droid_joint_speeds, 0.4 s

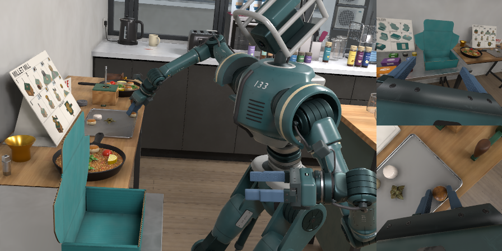R joints 44 107 -69 111 -122 49 76, 350 -605 29, 35 -40 -85, -76 -65 -1, 36. L joints -16 37 66 117 110 -80 132, 342 448 222, 83 -53 -17, -56 -82 -15, 110. Torso joints 405. Base. Camera 764 1106 621, -35 -87 -34, -94 34 8

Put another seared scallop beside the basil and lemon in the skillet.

[0.03, 0.07, 0.11, 0.05, 0.13, 0.10, -0.10, 0.71, 0.00, 0.00, 0.00, 0.00, 0.00, 0.00, 0.00, 0.00, 0.000, 0.000, 0.000, 0.000]
